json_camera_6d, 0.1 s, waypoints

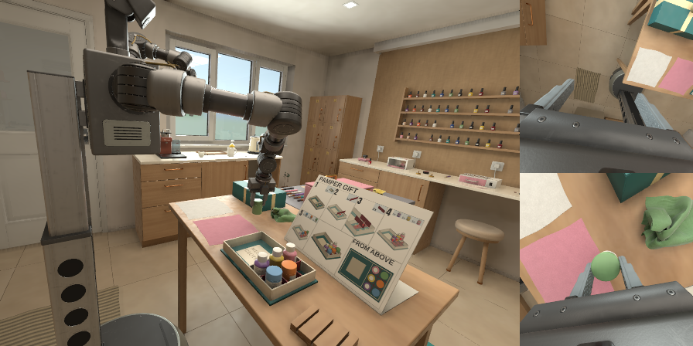R -9 133 1034, -17 85 49, 94 0 34, 44. L -417 -343 1341, -8 97 22, 59 23 -78, 110. Base. Camera 466, 8 -97 -22
{"right": {"position": [-0.009, 0.133, 1.034], "rotation": [-0.289, -0.523, 0.802, 0.941, -0.002, 0.338], "gripper": 0.044}, "left": {"position": [-0.417, -0.343, 1.341], "rotation": [0.804, -0.070, 0.590, 0.589, 0.225, -0.776], "gripper": 0.110}, "base": [0.000, 0.000, 0.000]}

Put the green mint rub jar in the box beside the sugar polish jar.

{"right": {"position": [0.028, 0.143, 0.968], "rotation": [-0.366, -0.523, 0.770, 0.909, -0.022, 0.417], "gripper": 0.034}, "left": {"position": [-0.418, -0.342, 1.341], "rotation": [0.804, -0.071, 0.590, 0.589, 0.225, -0.776], "gripper": 0.110}, "base": [0.000, 0.000, -0.001]}
